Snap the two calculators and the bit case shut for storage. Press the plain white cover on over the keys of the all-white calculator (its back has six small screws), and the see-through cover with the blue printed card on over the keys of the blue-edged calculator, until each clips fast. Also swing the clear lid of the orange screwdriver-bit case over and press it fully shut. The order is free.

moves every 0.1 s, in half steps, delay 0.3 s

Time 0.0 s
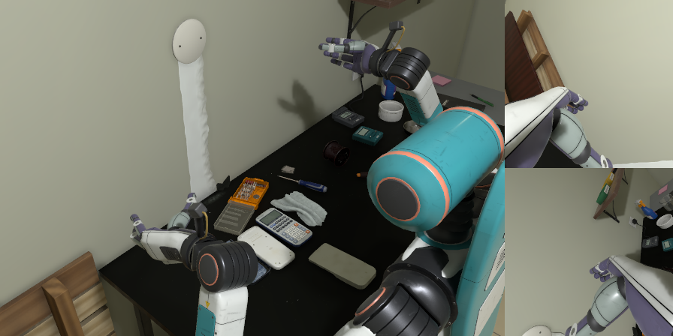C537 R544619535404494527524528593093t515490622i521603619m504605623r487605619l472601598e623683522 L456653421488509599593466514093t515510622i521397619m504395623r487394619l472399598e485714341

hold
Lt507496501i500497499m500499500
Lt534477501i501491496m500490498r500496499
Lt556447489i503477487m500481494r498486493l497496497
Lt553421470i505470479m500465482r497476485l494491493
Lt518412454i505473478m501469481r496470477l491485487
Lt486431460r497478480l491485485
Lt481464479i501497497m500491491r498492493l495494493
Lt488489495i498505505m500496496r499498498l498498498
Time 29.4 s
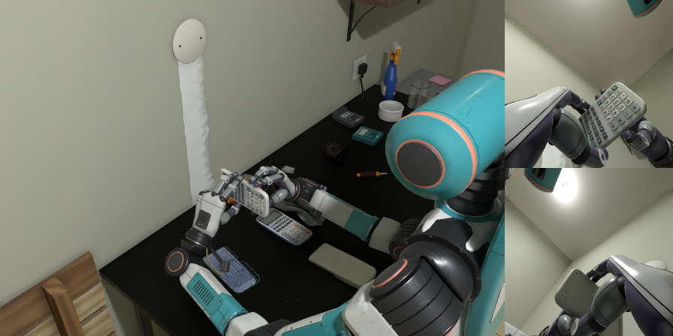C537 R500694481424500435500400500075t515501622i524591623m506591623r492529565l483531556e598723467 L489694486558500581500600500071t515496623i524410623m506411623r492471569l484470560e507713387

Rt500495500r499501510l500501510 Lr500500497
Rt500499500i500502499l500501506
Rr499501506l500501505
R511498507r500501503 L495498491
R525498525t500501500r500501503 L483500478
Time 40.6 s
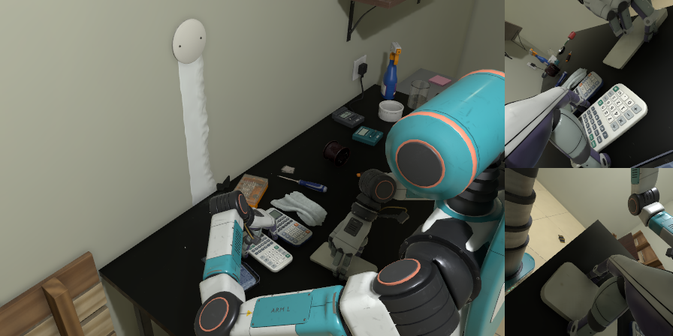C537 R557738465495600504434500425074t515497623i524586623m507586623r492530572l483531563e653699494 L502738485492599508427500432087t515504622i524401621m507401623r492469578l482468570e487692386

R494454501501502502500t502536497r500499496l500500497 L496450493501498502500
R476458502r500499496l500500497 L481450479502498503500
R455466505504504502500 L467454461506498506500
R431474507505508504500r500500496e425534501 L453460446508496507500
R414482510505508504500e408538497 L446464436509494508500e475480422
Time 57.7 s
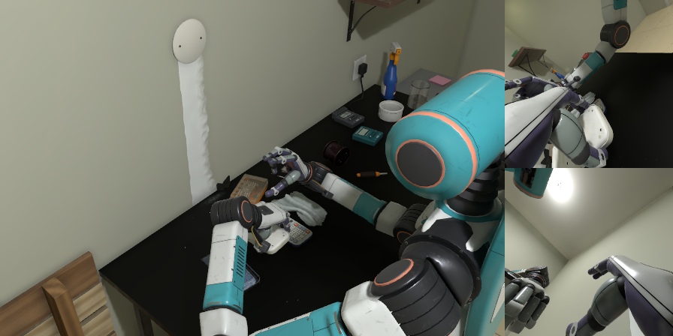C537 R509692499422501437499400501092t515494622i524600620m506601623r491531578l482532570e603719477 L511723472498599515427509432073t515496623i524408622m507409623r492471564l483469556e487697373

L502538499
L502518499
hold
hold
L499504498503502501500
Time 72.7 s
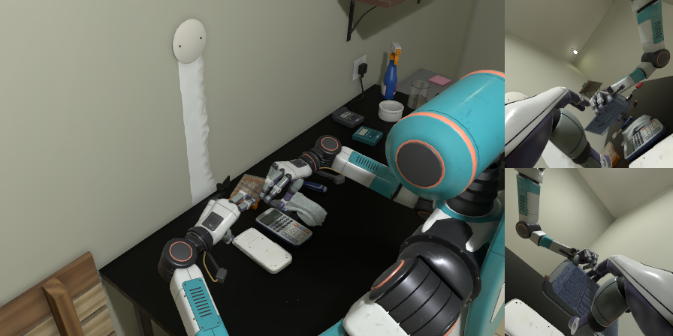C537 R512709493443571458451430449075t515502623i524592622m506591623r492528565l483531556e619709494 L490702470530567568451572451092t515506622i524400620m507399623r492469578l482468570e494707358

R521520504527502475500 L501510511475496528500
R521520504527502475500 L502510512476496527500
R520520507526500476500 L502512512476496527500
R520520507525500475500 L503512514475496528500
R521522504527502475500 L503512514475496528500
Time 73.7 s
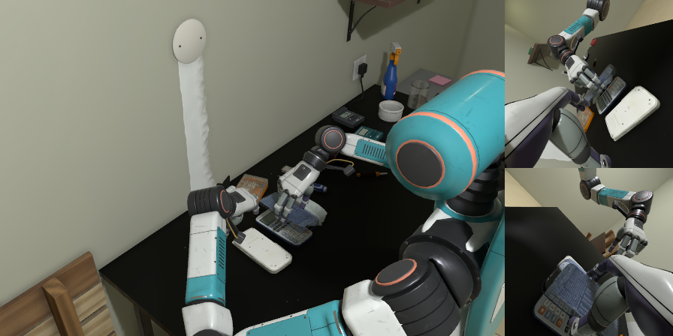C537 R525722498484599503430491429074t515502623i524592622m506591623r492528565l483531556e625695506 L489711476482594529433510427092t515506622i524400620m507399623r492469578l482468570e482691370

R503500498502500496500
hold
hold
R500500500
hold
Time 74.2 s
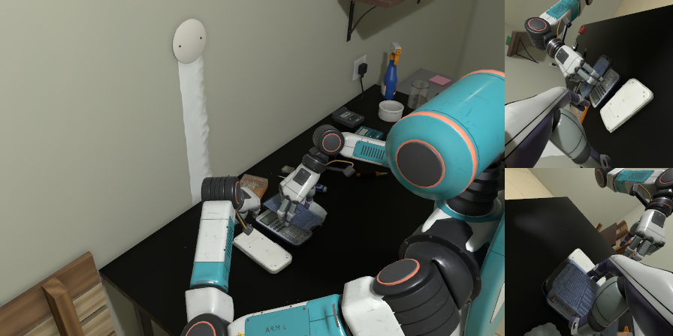C537 R527724499491599510430500429075t515502623i524592622m506591623r492528564l483531556e624694507 L489712477475594523433500425092t515506622i524400620m507399623r492469578l482468570e481689373

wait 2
R492514507495500503500
R485530513489500509500
R482538517485498511500
R484536516485498511500 L501498502
R493526511481498515500
R502516508480500518500
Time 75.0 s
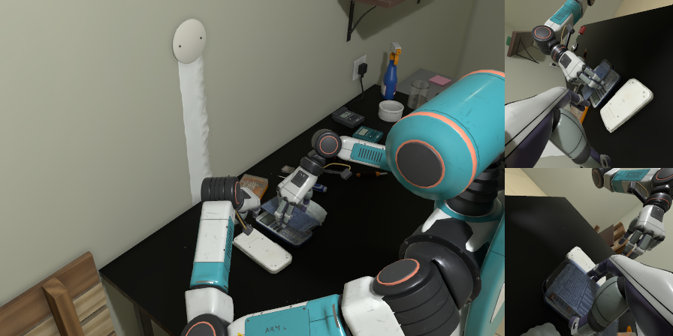C537 R524729501486599503430492429075t515502623i524592622m506591623r492528564l483531556e623697505 L489712477475594523433500425092t515506622i524400620m507399623r492469578l482468570e481689373

R506512506486500512500
R502512503496500505500
R498512501
R496508500
R494502497
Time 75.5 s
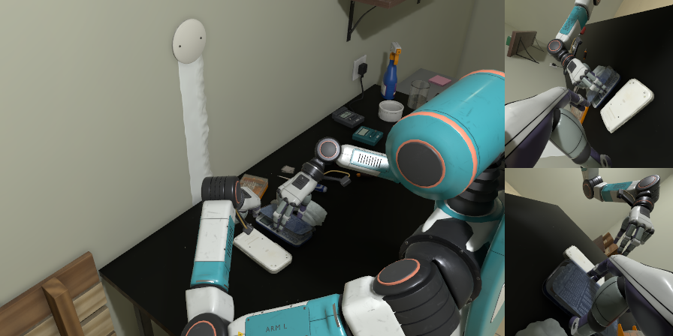C537 R523735503475596490433475430075t515502623i524592622m506591623r492528564l483531556e624701501 L489712477475594523433500425092t515506622i524400620m507399623r492469578l482468570e481689373

R493500495
R493502492502500499500t501536495i499488502m500481498
R493502492503500498500
R493504492509500492500
R494506494513500486500
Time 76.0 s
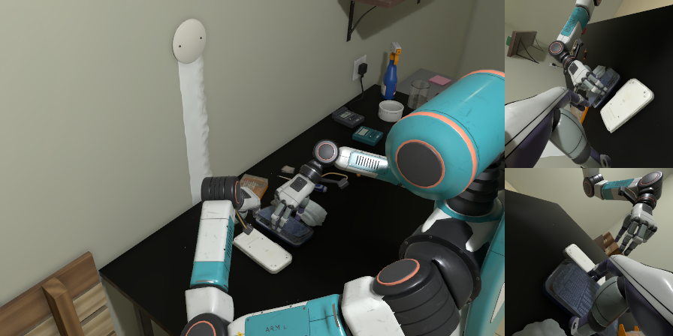C537 R521736502476597491432476430075t515502623i524592622m506591623r492528564l483531556e623701501 L489712477475594523433500425092t515506622i524400620m507399623r492469578l482468570e481689373

R497508495514500485500
R498508497514500485500
R499508498514500488500
R499508498510500490500
R500506500506500494500
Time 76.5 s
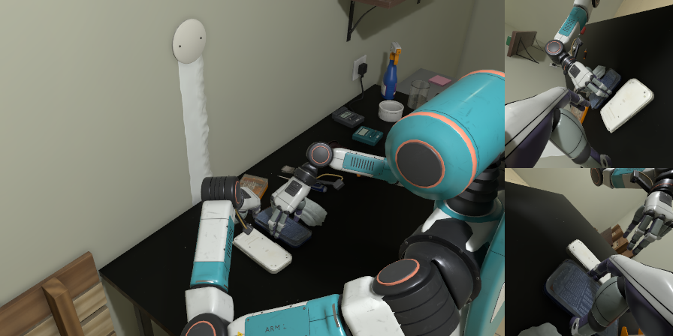C537 R520738501487599502430493429075t514502623i523592622m506591623r492528564l483531556e619699503 L489712477475594523433500425092t515506622i524400620m507399623r492469578l482468570e481689373

R500504500
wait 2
R503508501
R503512501
R500516500
R500520500 L500500500
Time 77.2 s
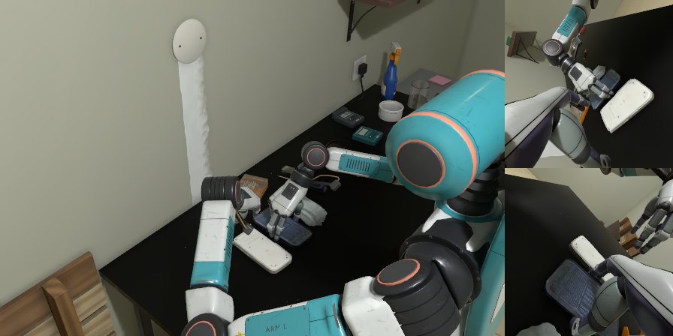C537 R520738501492599507430499428075t514502623i523592622m506591623r492528564l483531556e617699503 L489712477475594523433500425092t515506622i524400620m507399623r492469578l482468570e481689373

R503522501
R503524501499500498500t503536495i499484501
hold
R503526501
hold
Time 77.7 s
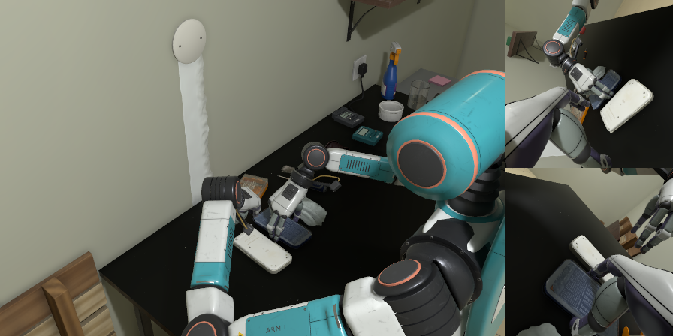C537 R520739501492599508430500429075t514502622i523592622m506591623r492528564l483531556e617699503 L490712477474594523433500425092t515506622i524400620m507399623r492469578l482468570e481689373

hold
R503516501
R503506501
R503496501
R503486501
R502480499
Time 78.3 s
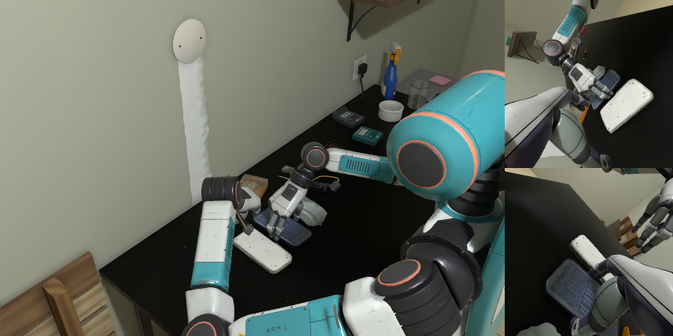C537 R520739501492599508430500428074t514502622i523592622m506591623r492528564l483531556e617699503 L489712477475594523433500425092t515506622i524400620m507399623r492469578l482468570e481689373

R500480500
R500486500
R500490500
hold
hold
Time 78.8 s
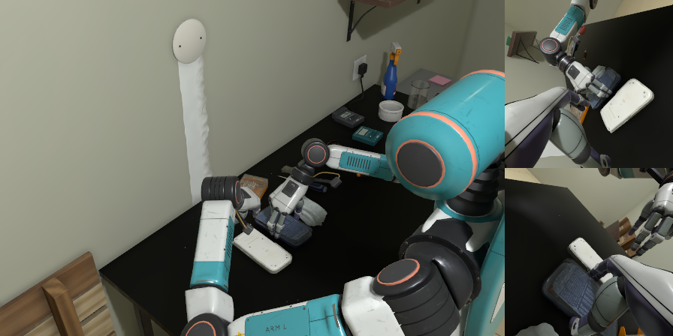C537 R520735501492599507430500428074t515502622i523591622m506591623r492528564l483531556e617697504 L489712477475594523433500425092t515506622i524400620m507399623r492469578l482468570e481689373

hold
R508498502493502511500t501535495
R515496506485502522500
R517496509482502524500
R509498508481502520500
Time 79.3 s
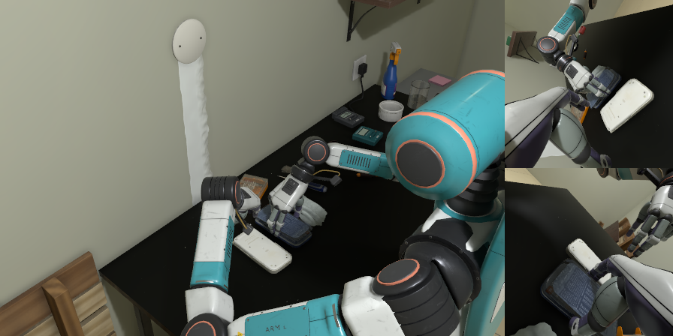C537 R520734501491599507430499428074t515502622i523592622m506591623r492528564l483531556e619698504 L489712477475594523433500425092t515506622i524400620m507399623r492469578l482468570e481689373

R505504504486500512500
R503508501494500506500
R500508500499500503500
R496506500
R495504498
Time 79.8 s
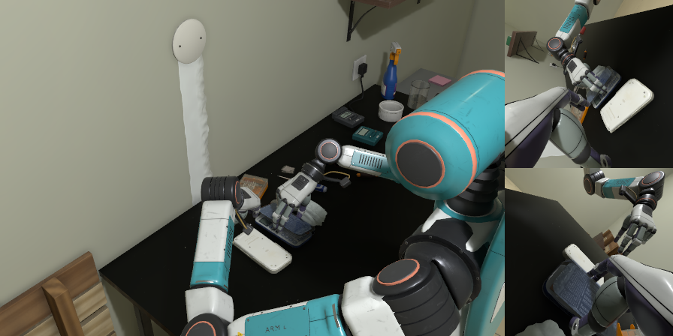C537 R523734502475596492431476431074t515502622i523591622m506591623r492528564l483531556e626701501 L489712477475594523433500425092t515506622i524400620m507399623r492469578l482468570e481689373

R494502494
R493500492502500499500
R493500492502500496500
R494502494508500491500
R494504494513500486500
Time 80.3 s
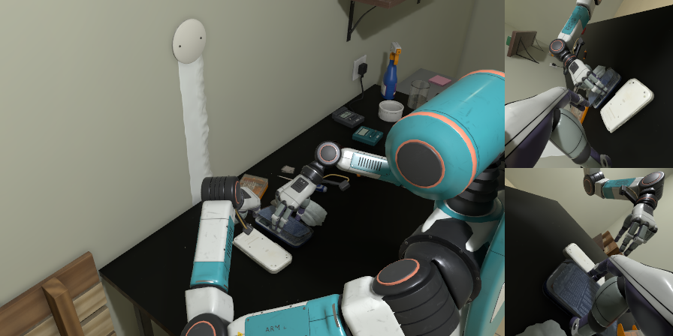C537 R521736502474596493431476431074t514502622i523591622m506591623r492528564l483531556e624702501 L489712477475594523433500425092t515506622i524400620m507399623r492469578l482468570e481689373

R497506495514500485500
R498508497515500487500
R498508497514500488500
R498510497512500489500
R499510498507500492500
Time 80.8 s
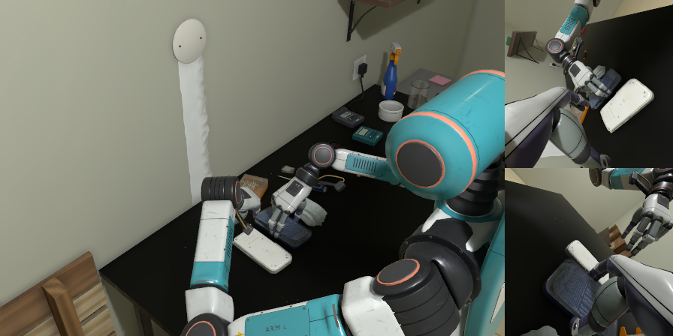C537 R520737501484599502430490430074t514502622i523592622m506591623r492528564l483531556e621700503 L489712477475594523433500425092t515506622i524400620m507399623r492469578l482468570e481689373

R502510499
hold
hold
R502504499
R502498499500500500500
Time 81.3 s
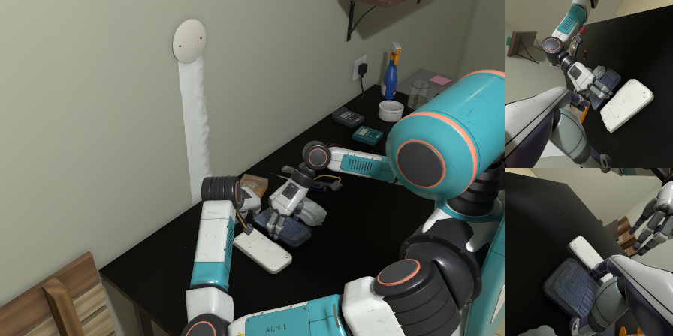C537 R520737501490599509429500430074t514502622i523592622m506591623r492528564l483531556e618699503 L489712477475594523433500425092t515506622i524400620m507399623r492469578l482468570e481689373

R504498495
R508500491503500501500
R508502493506500503500
R503506498506500503500
R502506499505500504500
R500504500505500504500
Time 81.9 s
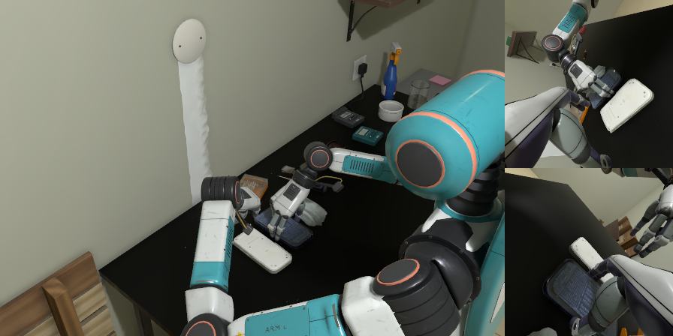C537 R521737500490599511429501430074t514502622i523592622m506591623r492528564l483531556e620699503 L489712477475594523433500425092t515506622i524400620m507399623r492469578l482468570e481689373

R498502501
R498502504
R498502504
R498504501
hold
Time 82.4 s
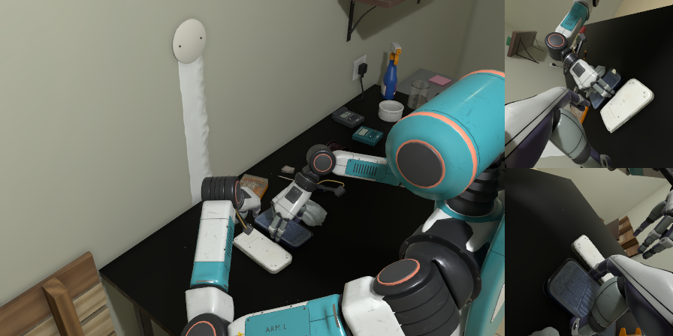C537 R521738500487598514429501430074t514502622i523592622m507591623r492528564l483531556e621699503 L489712477475594523433500425092t515506622i524400620m507399623r492469578l482468570e481689373

R500504500
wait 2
R500500500
R500496500
R498496501
hold
R496500505
R494500506
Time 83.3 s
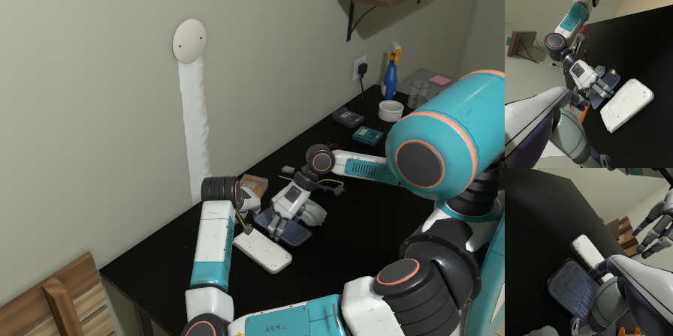C537 R520738500487598514429501430074t514502622i523592622m507591623r492528564l483531556e621699503 L489712477475594523433500425092t515506622i524400620m507399623r492469578l482468570e481689373

R495500503
R498500501
R500502500
R500504500
hold
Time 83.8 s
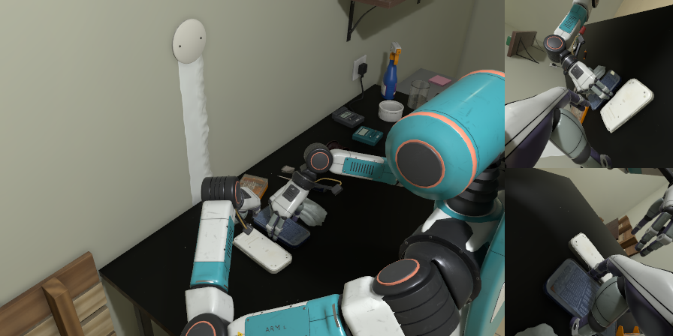C537 R519738501487598514429501430074t514502622i523592622m506591623r492528564l483531556e620699503 L489712477475594523433500425092t515506622i524400620m507399623r492469578l482468570e481689373

R502504499
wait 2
Rt501518499i500492501m500490499
Rt501500500i501500500m501500500r500500501
Rt500499500i500501500m500501500r500500501
Rt500499500r500500499
Ri499500500m500501500r500500499
Rt500499500i499500500m500501500
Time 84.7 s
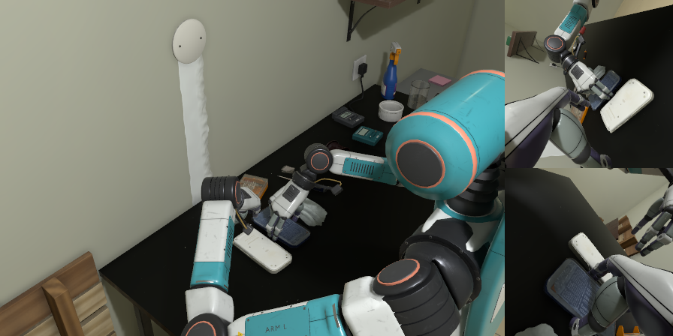C537 R519738501487598514429501430078t514500622i524593622m507593623r492528565l483531556e620699503 L489712477475594523433500425092t515506622i524400620m507399623r492469578l482468570e481689373

Rt500496500i500504499m500505500r500500501
Rt501495500i501506498m500506500r499501505l500500506
Rt501497500m500504500l500499507
Ri501501500m500501500r499503507l500501509
R501496502497500499500i500498501r500502507l500501505
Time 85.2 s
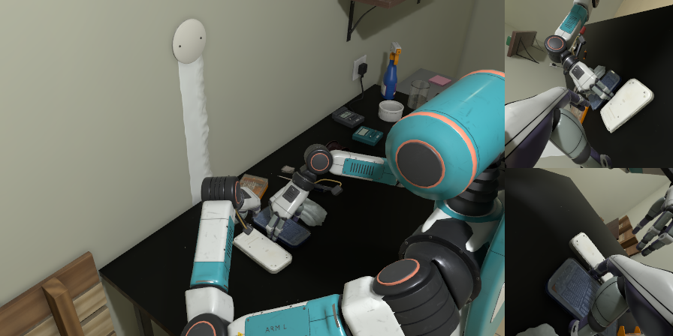C537 R519739501487598514429501430088t514496622i523599621m507598623r492529567l483530559e620699503 L489712477475594523433500425092t515506622i524400620m507399623r492469578l482468570e481689373

R499490503493500495500t501501500r500502507
R499488503493500495500t500502500i500498501m500497500l500502506
Rt500504500i500495501m500496500
Rt500504500m500496500
Rt500504500m500495500
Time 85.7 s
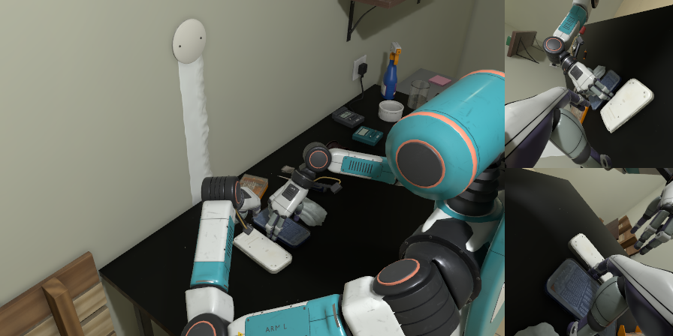C537 R519737501490599510429500430086t515496622i524597621m507597623r492531577l482532568e618699503 L489712477475594523433500425092t515506622i524400620m507399623r492469578l482468570e481689373

R502500499499500498500t500504500i500497501m500496500l500500501
Rt500504500i500494501m500495500
Rt500501500i500493501m499500500
Rt501513500i499488501m500494499r500499498l500500499
Rt501527499i499484501m499488499r500499496l501499496
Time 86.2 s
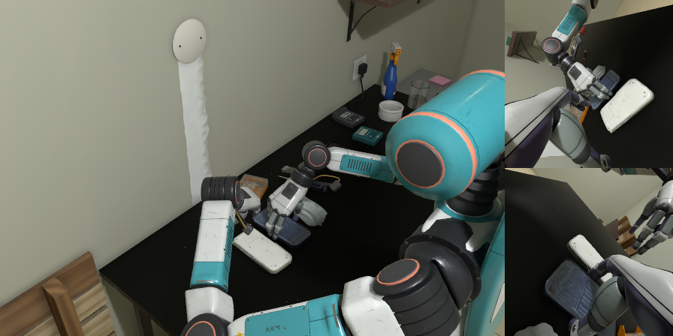C537 R520737501490599510429500430078t515500622i524592622m507592623r492532578l482532570e618699503 L489712477475594523433500425092t515506622i524400620m507399623r492469578l482468570e481689373

Rt502537496i499480501m500483499
Rm500484499r500499496l502499496
Rt502538495i499478500m500483498r500499496l502500496
Ri498478500r500499496l501500496
R500504500r500499496l501499496
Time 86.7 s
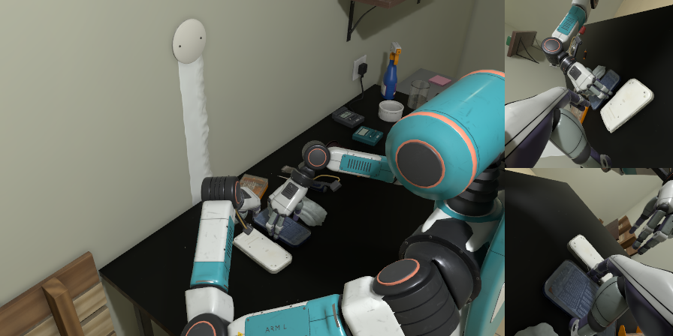C537 R520737501490599510429500430074t515501622i524590623m507590623r492531575l483531566e618699503 L489712477475594523433500425092t515506622i524400620m507399623r492469578l482468570e481689373

R500508500t503537495r500499496l500499496
R500510500r500499496l500500496
R500516500r500499496
R501520502r500499496
R503522501r500500496l501500498
R500522500
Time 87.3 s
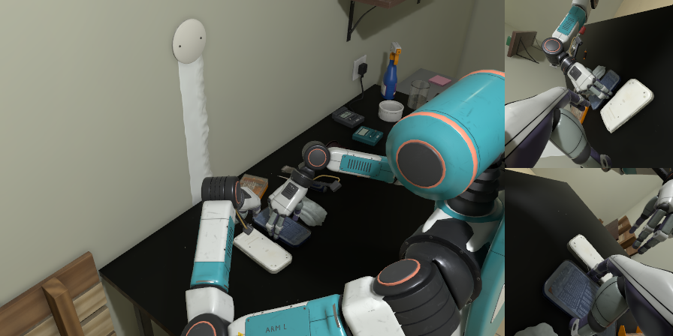C537 R519738501490599510429500430074t515501622i524589623m507590623r492529568l483531559e618699503 L489712477475594523433500425092t515506622i524400620m507399623r492469578l482468570e481689373

R501524502
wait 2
R501526502
R501520502
R503510501
R501500502
R500492500
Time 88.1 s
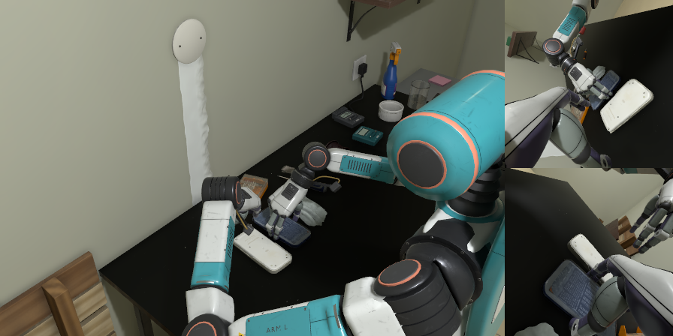C537 R519738501490599510429500430074t515501622i524589623m507590623r492529565l484531556e618699503 L490712477474594523433500425092t515506622i524400620m507399623r492469578l482468570e481689373

R500484500
R500478500
R500480500
R502488499
R502492499
